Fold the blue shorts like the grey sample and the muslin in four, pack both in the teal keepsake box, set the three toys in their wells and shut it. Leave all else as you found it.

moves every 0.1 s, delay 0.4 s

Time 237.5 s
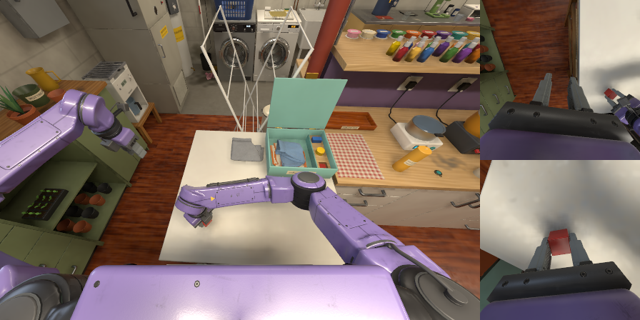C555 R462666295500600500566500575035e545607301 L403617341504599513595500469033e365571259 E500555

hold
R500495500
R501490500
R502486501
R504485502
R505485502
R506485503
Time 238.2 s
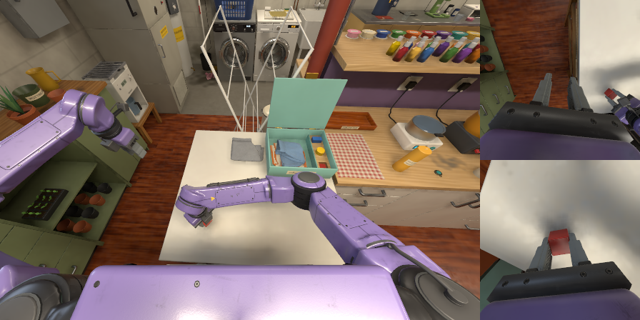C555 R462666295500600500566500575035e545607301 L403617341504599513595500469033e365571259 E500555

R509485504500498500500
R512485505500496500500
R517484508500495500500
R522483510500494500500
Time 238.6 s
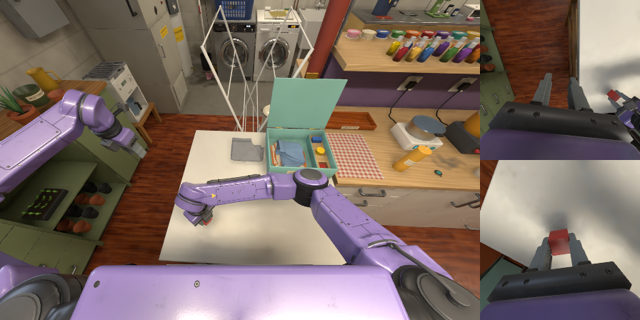C555 R463661296500600500566500575035e546605302 L403617341504599513595500469033e365571259 E500555

R528483512500494500500
R533483514500494500500e532490505
R537484515500495500500
R540484516500495499500
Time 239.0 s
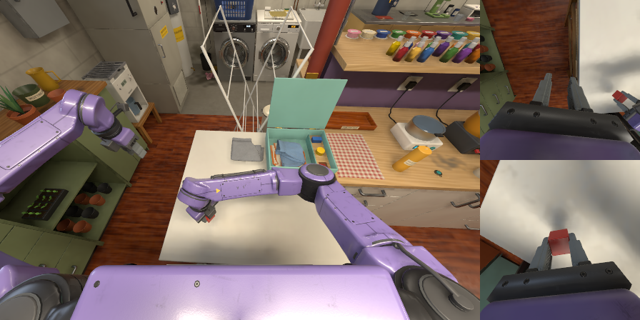C555 R468655298500600500563500578035e552601305 L403617341504599513595500469033e365571259 E500555

R542484517500494499500
R543485518500494499500
R544487518500494500500
R545488519500494500500
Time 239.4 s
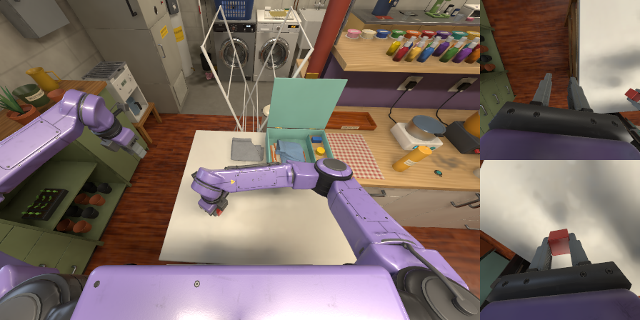C555 R479650303499600500557500582035e565597307 L403617341504599513595500469033e365571259 E500555

R544490519500494500500
R544491518500494499500e539490487
R543493517500494499500
R542495517500494499500
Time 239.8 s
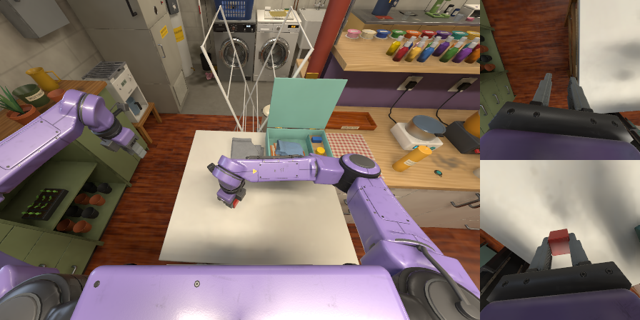C555 R494645309500600500551500586035e580592305 L403617341504599513595500469033e365571259 E500555

R543495518500494499500
R545495519500494500500
R547495519500494500500
R548496519500494500500
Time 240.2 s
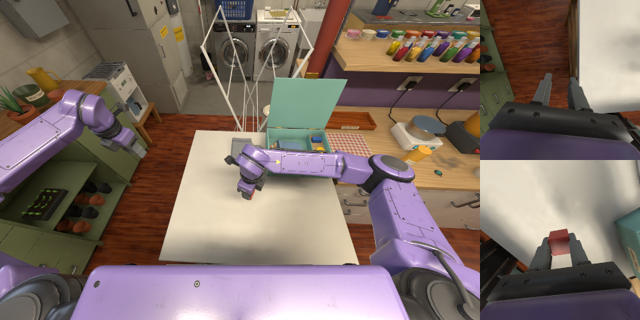C555 R507642314500600500546500589035e590589302 L403617341504599513595500469033e365571259 E500555

R549496519500493499500
R549497520500493499500
R549497520500494499500e525492475
R550497520500494499500e523493475
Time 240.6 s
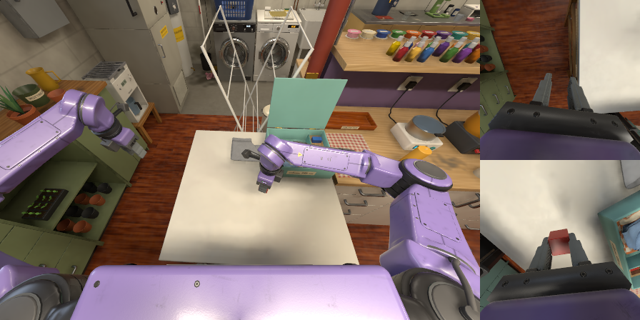C555 R524640321499600500538500592035e605584293 L403617341504599513595500469033e365571259 E500555

R550497521500494500500e520494476
R550497521500494500500
R549497521500494500500
R548498520500493499500
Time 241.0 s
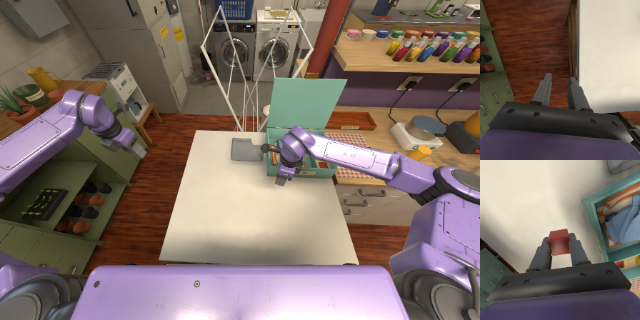C555 R539639327500600500531500595035e612581286 L403617341504599513595500469033e365571259 E500555

R546498520500493499500
R545499521500493499500
R543499521500494500500
R541500520500494500500
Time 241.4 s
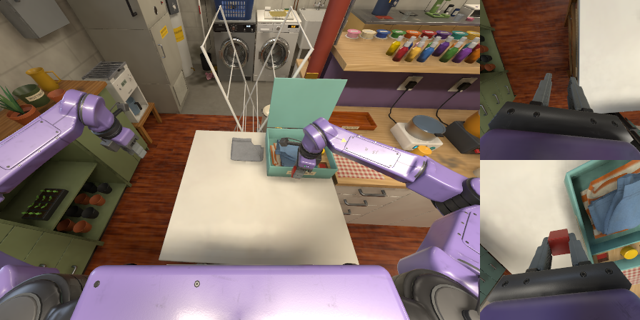C555 R556638335500600500524500597035e618578279 L403617341504599513595500469033e365571259 E500555

R541501521500495500500
R541504523500495499500
R540508523500496499500
R537511523501496499500e497504505
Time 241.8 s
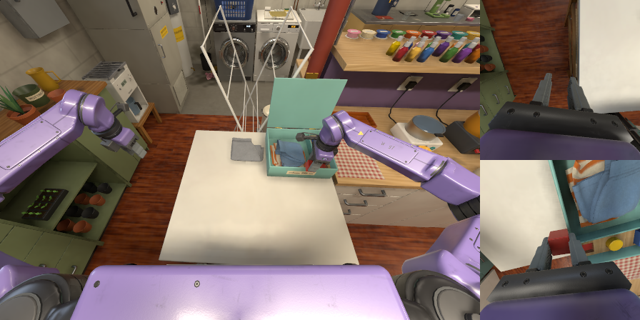C555 R572638342500600500516500599035e621576274 L403617341504599513595500469033e365571259 E500555

R531513520501496500500e497507504
R524514515501496500500
R516514510500497500500
R509514505
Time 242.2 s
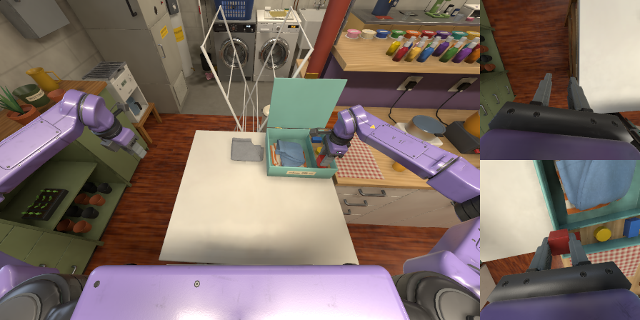C555 R587639350500600499510501600035e621576275 L403617341504599513595501469033e365571259 E500555

R504514503
R502514501
R501511500
hold
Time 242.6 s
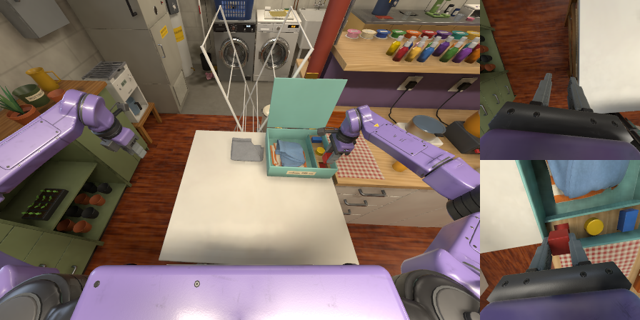C555 R595644355500600500506500600035e620578276 L403617341504599513595501469033e365571259 E500555

hold
hold
hold
hold
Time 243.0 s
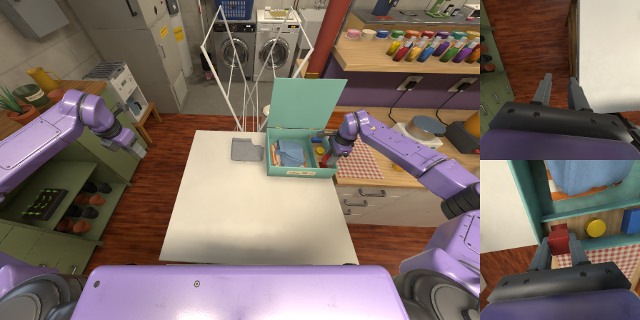C555 R596648356500600499505501600035e620579277 L403617341504599513595500469033e365571259 E500555

R500505500
R500510500
R500511500
hold
hold
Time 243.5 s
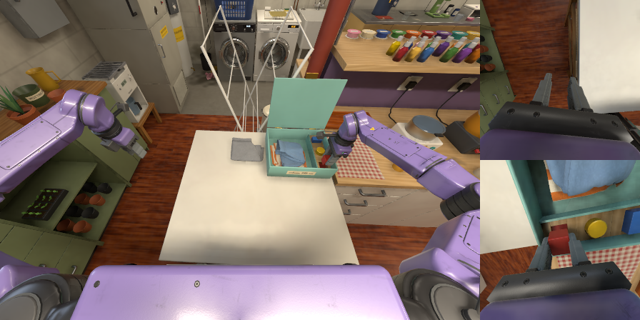C555 R596649356500600500505500600035e619579277 L403617341504599513595500469033e365571259 E500555

hold
hold
R500502500
R500506500
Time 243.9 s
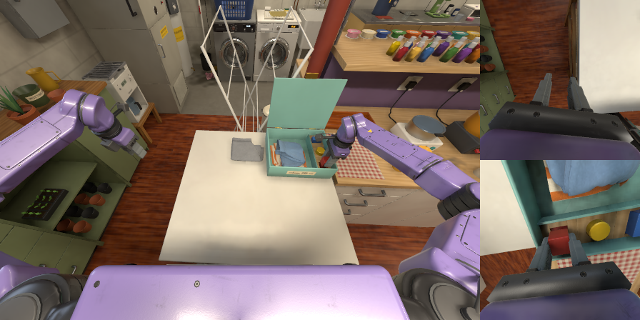C555 R596652356500600499505501600035e619580277 L403617341504599513595501469033e365571259 E500555

R500508500
R500509500
R500508500
R500508500
R500507500
R500507500
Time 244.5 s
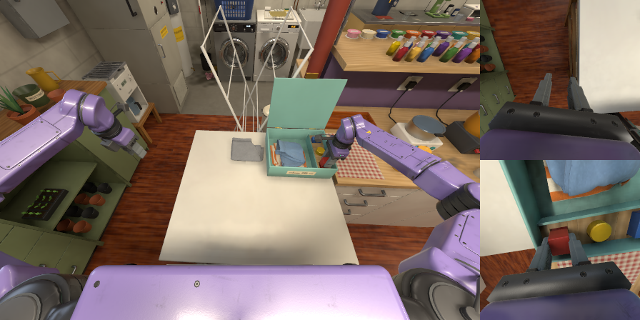C555 R596654356500600500505500600035e619581277 L403617341504599513595501469033e365571259 E500555

R500506500
R500505500
R500503500
hold
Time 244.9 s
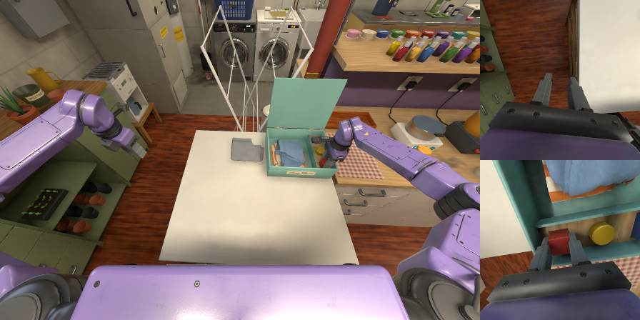C555 R596657356500600500505500600035e618582278 L403617341504599513595501469033e365571259 E500555

hold
hold
R500500500500500500510
R500500500500500500507
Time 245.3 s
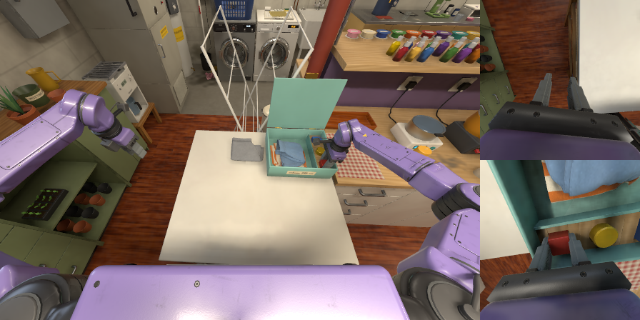C555 R596658356500600500505500600035e618582278 L403617341504599513595501469033e365571259 E500555

hold
hold
R500499499
R500497499
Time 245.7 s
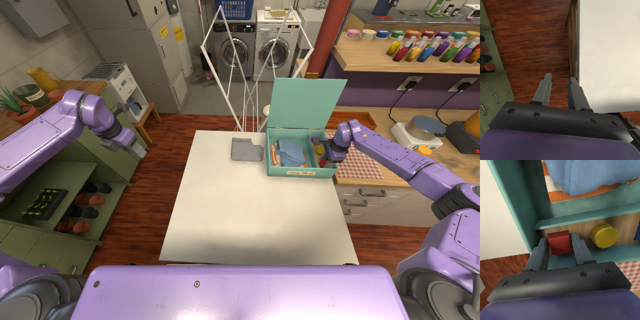C555 R596658356500600500505500600042e618582278 L403617341504599513595500469033e365571259 E500555

R500492500
R500485500
R500478500
R500471500
R499465503
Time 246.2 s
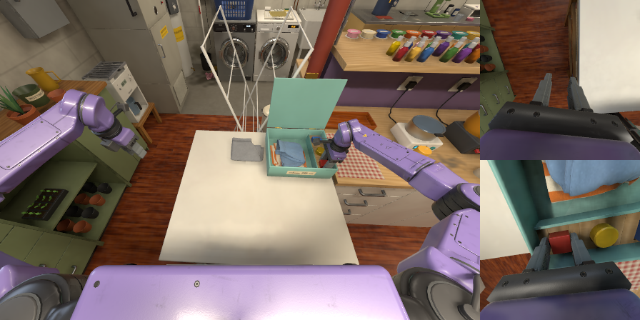C555 R596658356500600500505500600042e618582278 L403617341504599513595501469033e365571259 E500555

R497461509
R494459515
R490461522e489490516
R490469520e488492518
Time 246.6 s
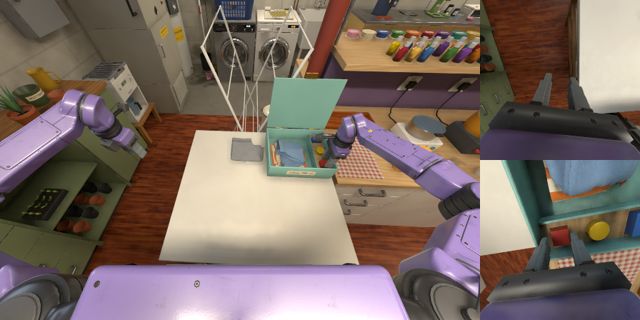C555 R596649356500600500505500600042e619579277 L403617341504599513595501469033e365571259 E500555

R493482513e492498510
Re497498504
R500498501
hold
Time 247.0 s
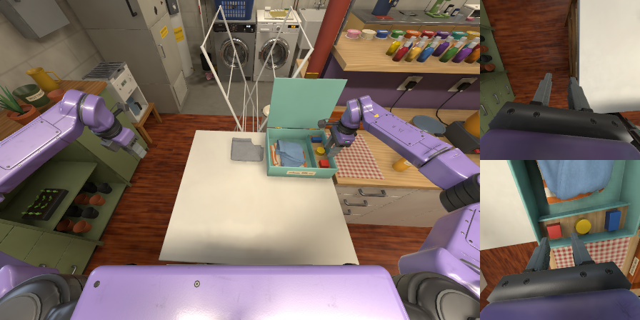C555 R593635362500600500505500600042e616575282 L403616341504599513595501469033e365571259 E500555

hold
R496491503503506501503
R491481507506511501504
R488473509508515502500
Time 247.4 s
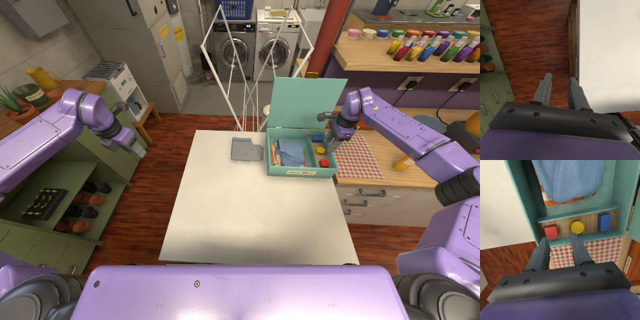C555 R593633364500600500505500600042e615574283 L403616341504599513595501469033e365571259 E500555

R488471510509517502500
R489472511509517502500
R489472512509517502505
R489472513509517503500
